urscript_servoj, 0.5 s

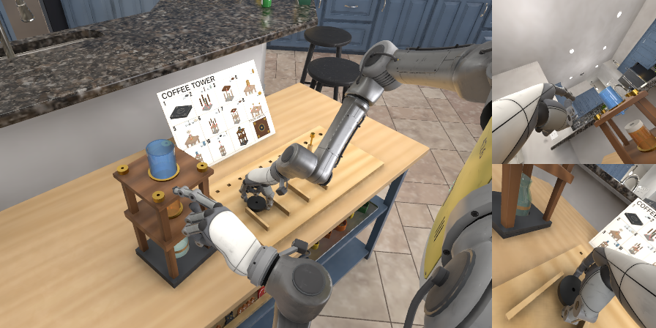R joints 55 50 -108 103 2 -50 111, 569 -186 35, 0 0 -100, 99 10 0, 37, tips 12 12 134, 16 84 135, 7 47 80, -11 43 71. L joints 10 43 -61 130 -68 -75 88, 495 170 329, 86 6 -50, -50 -3 -87, 0, tips 27 -85 102, 31 -118 131, 5 -44 70, -11 -40 63. Torso joints 861. Base. Camera 186 463 836, 42 -64 -65, -83 -56 2
servoj([0.9666, 0.8671, -1.8819, 1.7898, 0.0380, -0.8800, 1.9353]) # right
rq_move(163) # right
set_thumb([0.012, 0.012, 0.134]) # right
set_index([0.016, 0.084, 0.135]) # right
set_middle([0.007, 0.047, 0.080]) # right
set_ring([-0.011, 0.043, 0.071]) # right
servoj([0.1722, 0.7497, -1.0667, 2.2685, -1.1910, -1.3118, 1.5300]) # left
rq_move(255) # left
set_thumb([0.027, -0.085, 0.102]) # left
set_index([0.031, -0.118, 0.131]) # left
set_middle([0.005, -0.044, 0.070]) # left
set_ring([-0.011, -0.040, 0.063]) # left
set_torso([0.861])
set_base([0.000, 0.000, 0.0000])

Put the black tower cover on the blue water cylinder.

servoj([0.9679, 0.8691, -1.8817, 1.7939, 0.0390, -0.8820, 1.9348]) # right
rq_move(204) # right
set_thumb([0.013, 0.031, 0.132]) # right
set_index([0.018, 0.067, 0.133]) # right
set_middle([0.007, 0.047, 0.074]) # right
set_ring([-0.011, 0.044, 0.066]) # right
set_thumb([0.028, -0.085, 0.102]) # left
set_index([0.030, -0.118, 0.132]) # left
set_middle([0.006, -0.043, 0.069]) # left
set_ring([-0.011, -0.040, 0.064]) # left
set_base([0.000, 0.000, -0.0001])
